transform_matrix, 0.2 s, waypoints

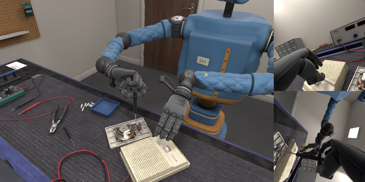R 658 -147 163, 72 63 -29, -57 77 28, 0, tips 17 38 107, 25 60 109, 6 45 63, -14 43 56. L 695 -20 96, 52 -16 -84, -82 -35 -45, 22, tips 17 -27 124, 25 -66 125, 6 -66 125, -14 -67 121. Camera 1105 159 548, -69 -46 -55, -55 83 0
right matrix: -0.406 -0.567 0.717 0.658 0.035 0.774 0.633 -0.147 -0.913 0.282 -0.294 0.163; gripper: 0.000; thumb: 0.017 0.038 0.107; index: 0.025 0.060 0.109; middle: 0.006 0.045 0.063; ring: -0.014 0.043 0.056
left matrix: 0.225 -0.822 0.522 0.695 -0.923 -0.351 -0.155 -0.020 0.311 -0.447 -0.838 0.096; gripper: 0.022; thumb: 0.017 -0.027 0.124; index: 0.025 -0.066 0.125; middle: 0.006 -0.066 0.125; ring: -0.014 -0.067 0.121

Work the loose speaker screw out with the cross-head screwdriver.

right matrix: -0.406 -0.567 0.717 0.660 0.036 0.774 0.633 -0.147 -0.913 0.282 -0.294 0.161; thumb: 0.019 0.043 0.104; index: 0.025 0.054 0.106
left ring: -0.015 -0.067 0.121
